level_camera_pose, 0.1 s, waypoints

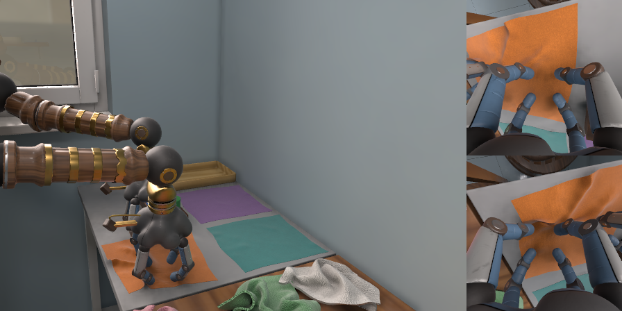R -152 537 824, -7 97 22, 48 -16 86, 57, tips 0 -39 178, 38 0 178, 0 37 178, -38 0 178. L -201 537 960, 7 97 -22, -89 16 42, 59, tips 0 39 178, 39 0 178, 0 -39 178, -39 0 178. Base. Camera 1341, 1 30 96, 100 -3 0
R462634456493597522548484586057t500500500i500500500m500500500r500500500 L450634490507597478411516542059t500500500i500500500m500500500r500500500 B500500500

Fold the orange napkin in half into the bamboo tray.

R463635456494598521548485586035t500509497i487500495m500487495r513500495 L451635491507597479411516542033t500490497i485500495m500515495r515500495
